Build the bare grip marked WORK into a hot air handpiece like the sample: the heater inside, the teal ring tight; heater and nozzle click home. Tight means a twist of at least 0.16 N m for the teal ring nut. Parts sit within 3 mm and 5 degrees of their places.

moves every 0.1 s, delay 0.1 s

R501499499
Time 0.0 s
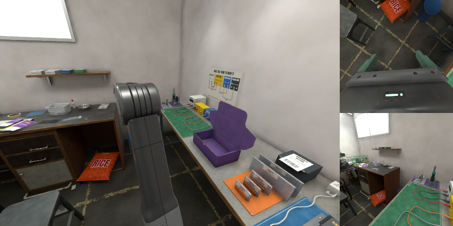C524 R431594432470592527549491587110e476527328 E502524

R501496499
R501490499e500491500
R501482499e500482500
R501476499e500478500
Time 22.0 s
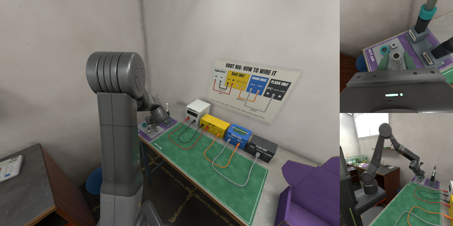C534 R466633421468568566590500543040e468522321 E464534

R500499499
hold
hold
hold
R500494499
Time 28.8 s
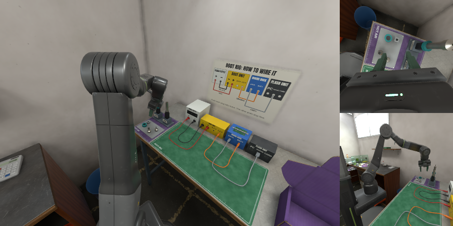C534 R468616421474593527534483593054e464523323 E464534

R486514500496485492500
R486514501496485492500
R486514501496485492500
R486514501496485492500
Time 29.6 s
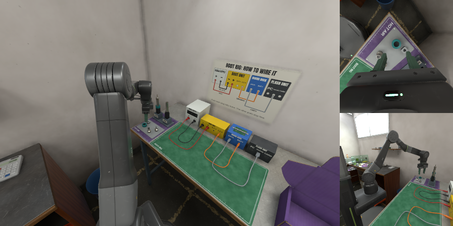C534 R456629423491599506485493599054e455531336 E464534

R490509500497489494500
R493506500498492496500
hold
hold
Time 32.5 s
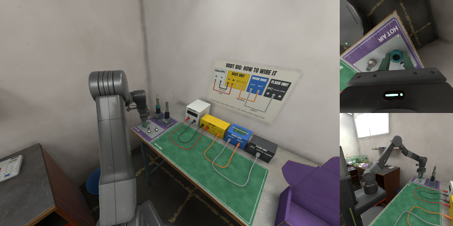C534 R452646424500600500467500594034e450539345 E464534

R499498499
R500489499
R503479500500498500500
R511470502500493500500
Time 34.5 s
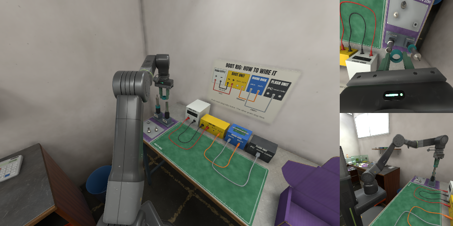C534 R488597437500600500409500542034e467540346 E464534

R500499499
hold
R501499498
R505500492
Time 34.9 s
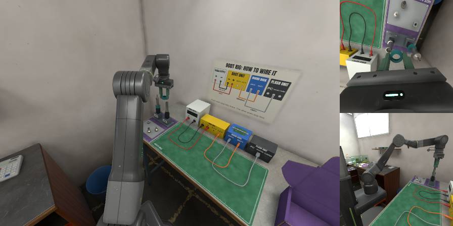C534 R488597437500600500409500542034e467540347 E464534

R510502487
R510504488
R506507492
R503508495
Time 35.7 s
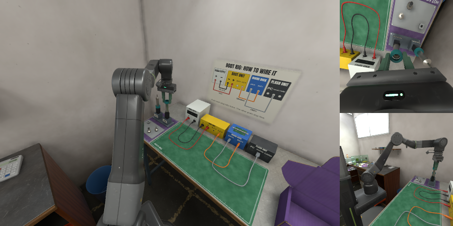C534 R493603432500600500409500542034e468537343 E464534

R500503499500485500500
R500502498501482500500
R500502498501479500500
R500501499500467500500
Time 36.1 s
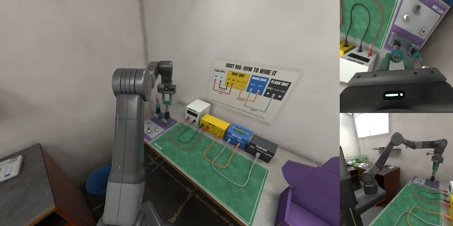C534 R493606432500600500401500516034e469537343 E464534

R500500499500454499500
R499499499500447500500
R499498498500449500500
R500499498500469500500
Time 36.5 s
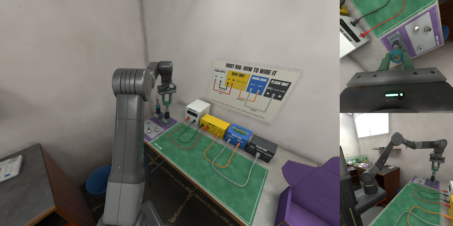C534 R492606432500600500416500445034e468537343 E464534

R500499498500489500500
hold
hold
R500503499500497500500
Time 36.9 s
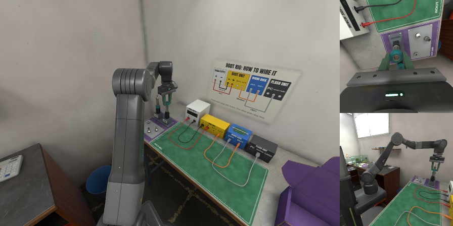C534 R493606432500600500422500437034e468537343 E464534

R500507499500493500500
R500513499500488500500
R500517499501485500500
R500519499501484500500
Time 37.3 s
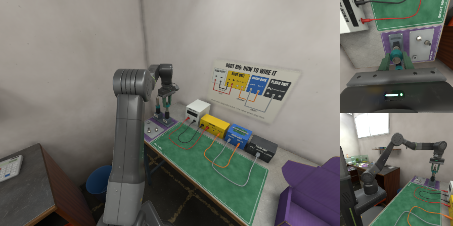C534 R493610433500600500432500427034e469537344 E464534

R500519499500485500500
R499516499500486500500
R499513499501487500500
R500508498501491500500
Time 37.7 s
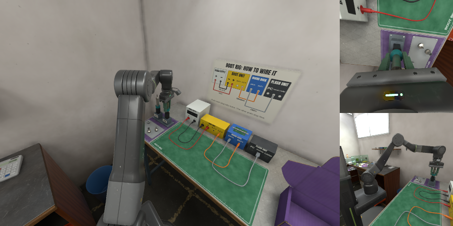C534 R492619433500600500452500412034e469539345 E464534

R500504498500499500500
R500502499500521500500
R500501499500543499500
R500500499500552500500
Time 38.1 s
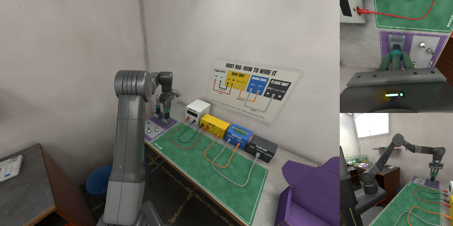C534 R492620433500600500436500423034e469539346 E464534

R500500499500554500500
R500500499500555500500
R500500499500555500500
R500500499500554500500
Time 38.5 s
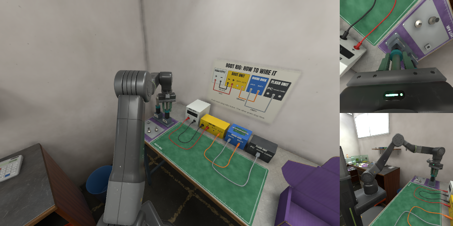C534 R492620433500600500400500494034e469539346 E464534

R500500499500554500500
R500500499501555500500
R500500499501555500500
R500500499501554500500
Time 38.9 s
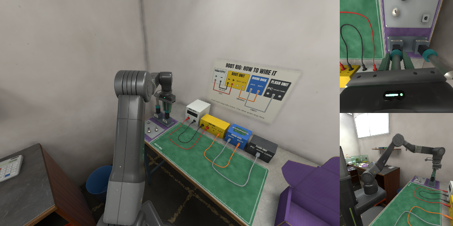C534 R492620433500600500435500576034e469539346 E464534

R500500499500554500500
R500500499500555500500
R500500499501555500500
R500500499501554500500
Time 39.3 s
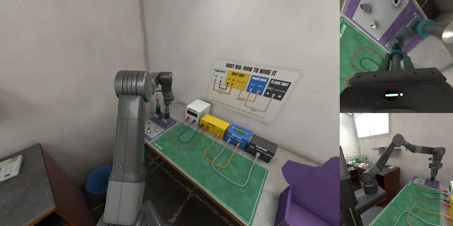C534 R492621432500600500512500599034e469539346 E464534

R500500499501554500500
R500500499500555500500
R500500500500555500500
R500500500501554499500
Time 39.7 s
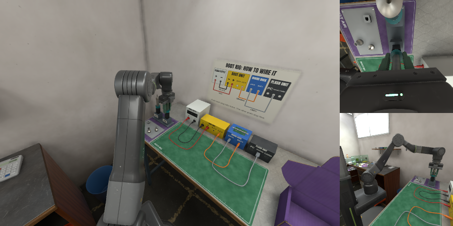C534 R492621432500600500574501567034e469539346 E464534

R500500499501550499500
R500500499500532500500
hold
R500500500500502499500
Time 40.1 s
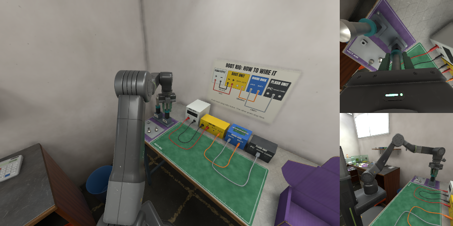C534 R492621432499600500599501515034e469539346 E464534

hold
hold
R501500499501500500511
hold
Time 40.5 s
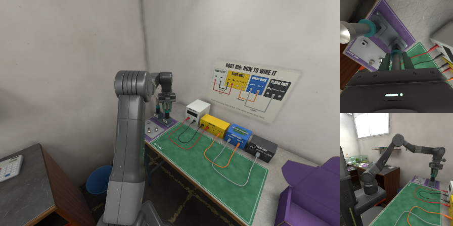C534 R492621433500600500599500514034e469539346 E464534

hold
hold
hold
R499498499
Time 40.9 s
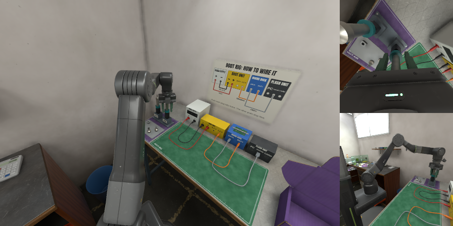C534 R493621432500600500599500514045e469539346 E464534

R499498499500496499500
R500499499500478500500
R500499499500459500500
R500499498500451500500
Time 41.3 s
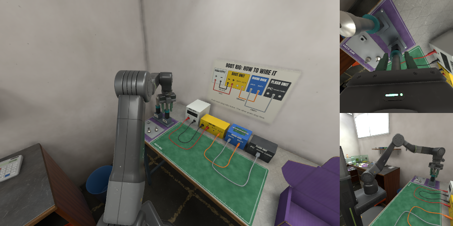C534 R493621433500600500589500545045e469539346 E464534

R499499498500449500500
R500499499500449500500
R500499499500449500500
R500499499500449500500
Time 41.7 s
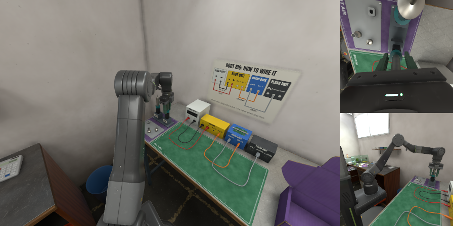C534 R493621433500600500541500591045e469539346 E464534

R500498499500449500500
R500499499500449500500
R500499498500449500500
R500499498500450500500
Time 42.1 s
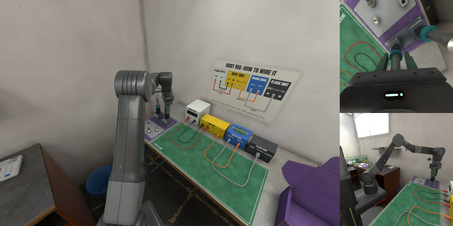C534 R493621433500600500465500594045e469539346 E464534

R499499499500450500500
R499499499500449500500
R500499499500449500500
R500499498500449500500
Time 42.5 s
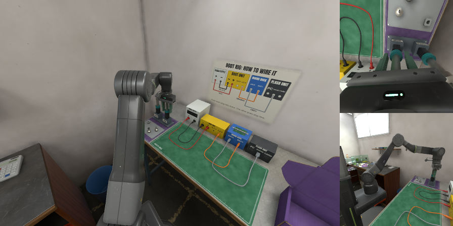C534 R492621433500600500410500543045e469539346 E464534

R500499498500449500500
R500499499500449500500
R500499499500449500500
R500499499500449500500
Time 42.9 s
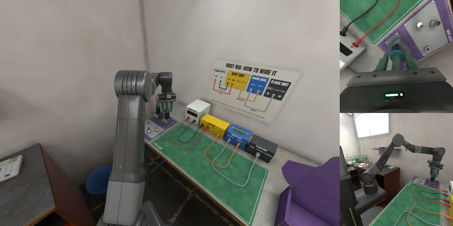C534 R493621433500600500405500467045e469539346 E464534

R500499498500449500500
R500499499500449500500
R499499499500449500500
R499499499500449500500
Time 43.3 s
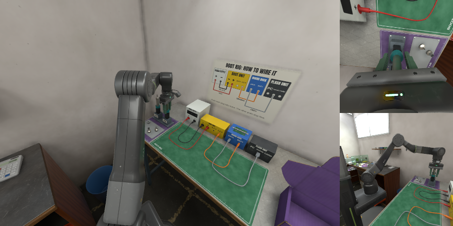C534 R493621433500600500455500410045e469539346 E464534

R500499498500449500500
R500499499501449500500
R500498499501450500500
R500498498500450500500
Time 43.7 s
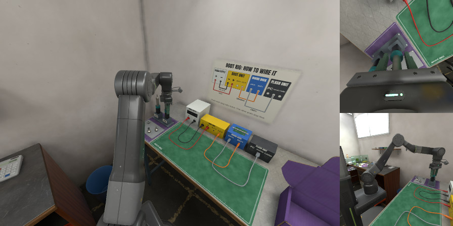C534 R492621433500600500531500405045e469539346 E464534

R500499498500449500500
R500500499500449500500
R500499499500453500500
R499499499500470500500
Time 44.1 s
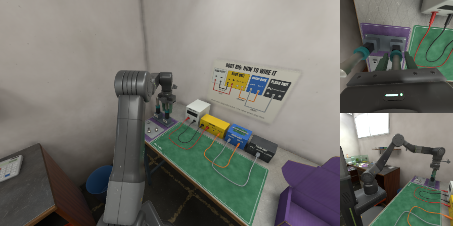C534 R493621432500600500588500453045e469539346 E464534

hold
hold
R500499499501500500494
hold
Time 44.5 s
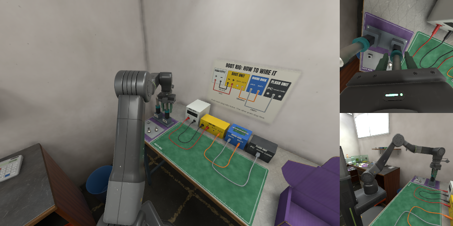C534 R492621433500600500595500469045e469539346 E464534

hold
R500499498
hold
R500499499500500500494
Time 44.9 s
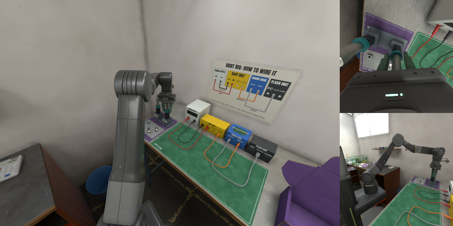C534 R492621432500600500595500469039e469539346 E464534

R500499499
R500499499500500500494
hold
hold
R500499499500504500500
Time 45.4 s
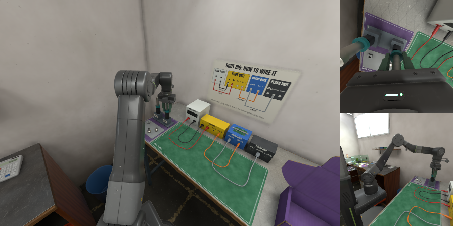C534 R492621433500600500595500469034e469539346 E464534

R500499499500523500500
R500499498500544500500
R500499498500553500500
R500499499500554500500
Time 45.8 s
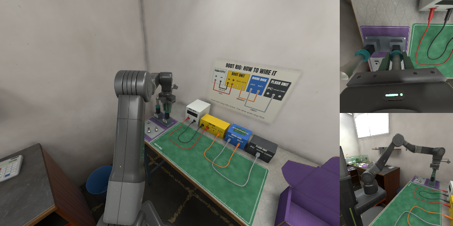C534 R492621432500600500572500431034e469539346 E464534

R500499499500555500500
R500499499500555500500
R500499499500555500500
R500499499500554500500
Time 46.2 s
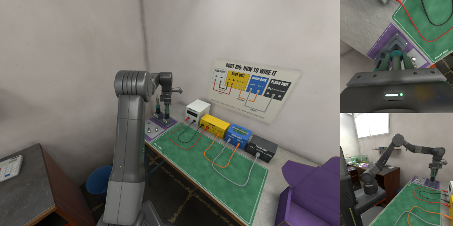C534 R493621432500600500498500400034e469539346 E464534

R500499499501554500500
R500499499501555500500
R500499499500555500500
R500499500500555500500
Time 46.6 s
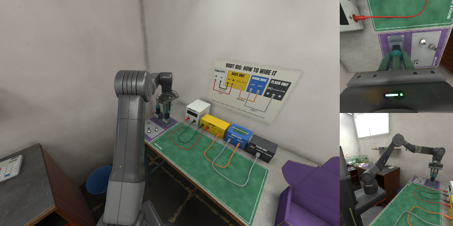C534 R493621432500600500425500434034e469539346 E464534

R500499500501555499500
R500499499501554499500
R500499499501554500500
R500499499500555500500
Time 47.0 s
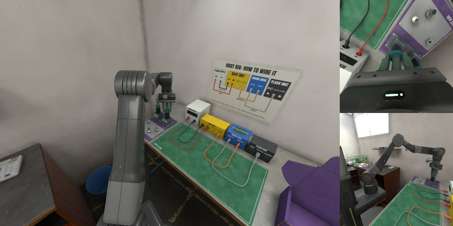C534 R492621432500600500401500511034e469539346 E464534

R500499499500555500500
R500499499500554499500
R501499499500554499500
R501499499501555500500
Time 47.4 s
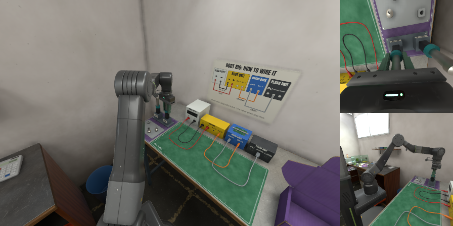C534 R492621432500600500449500586034e469539346 E464534

R501499499501555500500
R500499499500555499500
R500499499500555499500
R500499499500554500500
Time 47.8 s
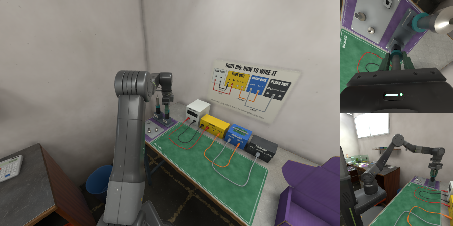C534 R492621432500600500520500598034e469539346 E464534

R501499499500554500500
R500499499500555500500
R500499499501555499500
R500499499500551499500
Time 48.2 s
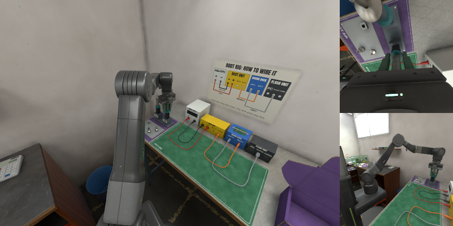C534 R492621432500600500586500551034e469539346 E464534

R500499499500532500500
hold
hold
hold
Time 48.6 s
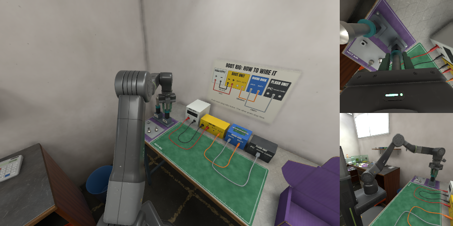C534 R492621433500600500599500515034e469539346 E464534

R500499499501500500511
hold
hold
hold
R500499498500488500500
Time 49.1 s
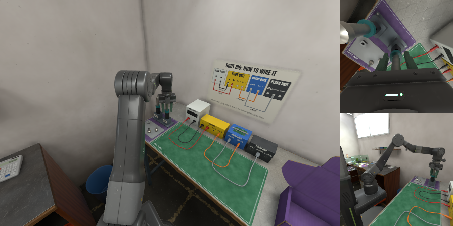C534 R492621433500600500599500515045e469539346 E464534

R500499498500466500500
R500499498500450500500
R500499499500446500500
R499499499500446500500
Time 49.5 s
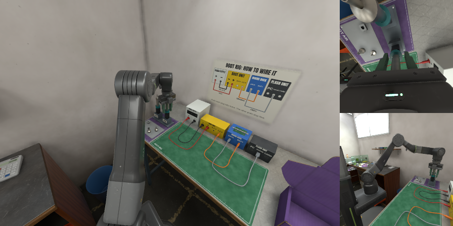C534 R493621432500600500569500572045e469539346 E464534

R499499499500445500500
R500499499500445500500
R500499499500446500500
R500499498501446500500
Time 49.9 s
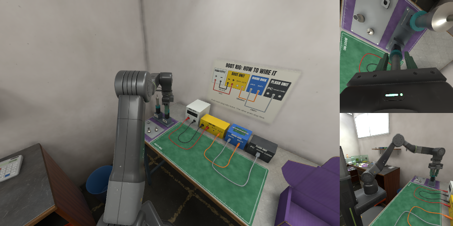C534 R492621433500600500494500600045e469539346 E464534

R500499498501445500500
R500498498500445500500
R500499499499446500500
R500499499500446500500
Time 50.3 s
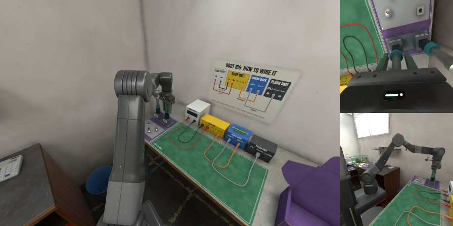C534 R493621432500600500429500570045e469539346 E464534

R500499499500446500500
R500499499500445500500
R499499499500445500500
R499499499500446500500
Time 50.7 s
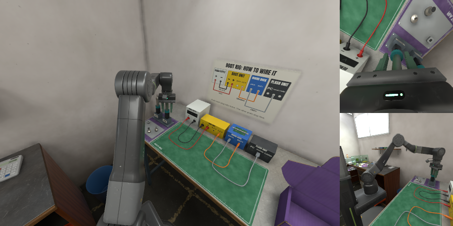C534 R493621433500600500400500495045e469539346 E464534

R500499498501446500500
R500499499501445500500
R500498499500445500500
R500499498500446500500
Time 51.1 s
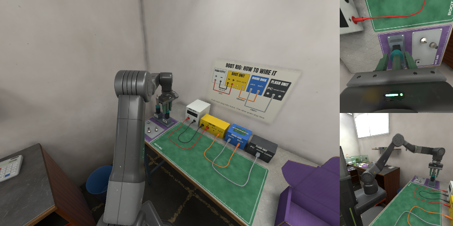C534 R492621433500600500437500423045e469539346 E464534

R500499498500446500500
R500499499500445500500
R499499499500445500500
R500499499501446500500
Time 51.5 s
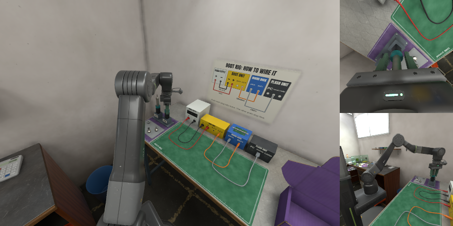C534 R493621433500600499514500401045e469539346 E464534

R500499499501446500500
R500499499500446500500
R499499498500445500500
R500499498500458500500
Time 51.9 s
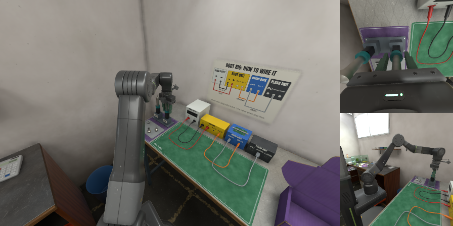C534 R493621433500600500582500443045e469539346 E464534

R500498499501480500500
R500499499
R500499498500500500500
R500499499500500500494
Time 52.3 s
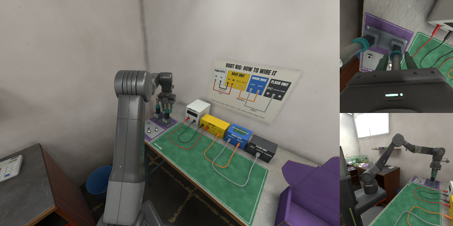C534 R493621432500600500595500469045e469539346 E464534

hold
hold
hold
R500499498500501500494
hold
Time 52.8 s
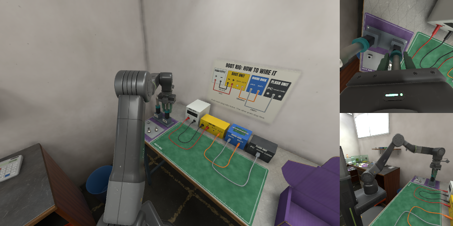C534 R493621433500600500595500469034e469539346 E464534

R500499498500500500494
hold
R500499498500512500500
R500499498500534500500
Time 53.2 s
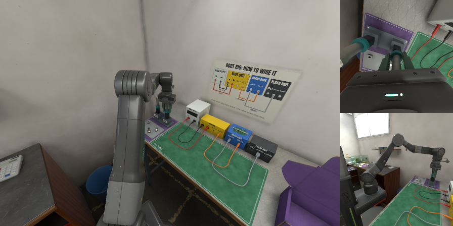C534 R493621433500600500592500462034e469539346 E464534

R500499498500550500500
R500499499500554500500
R499499499499554500500
R499499499500555500500
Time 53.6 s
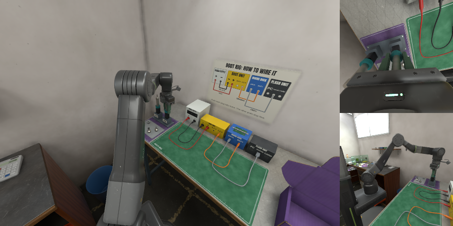C534 R493621432500600500538500408034e469539346 E464534

R499499499500555500500
R499499499500554500500
R500499499500554500500
R500499499501555500500
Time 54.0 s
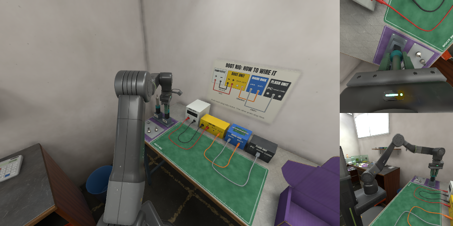C534 R492621432500600500468500405034e469539346 E464534

R500499499501555500500
R500499500500555500500
R500499500500555500500
R500499500501554500500
